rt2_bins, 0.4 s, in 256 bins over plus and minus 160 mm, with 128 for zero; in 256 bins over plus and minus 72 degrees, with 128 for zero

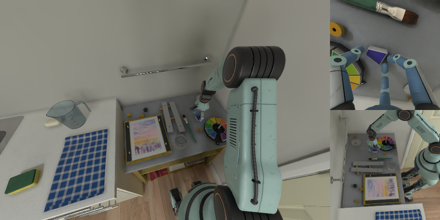R 473 -171 32, 0 0 -100, 97 -25 0, 43, tips 0 -60 147, 12 7 147, -12 7 147. Base. Camera 47 191 700, 61 -16 -78, -25 -97 0

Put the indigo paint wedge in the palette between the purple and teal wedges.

0 128 128 123 128 128 128 179 128 128 128 128 128 128 128 128 128 128 128 128
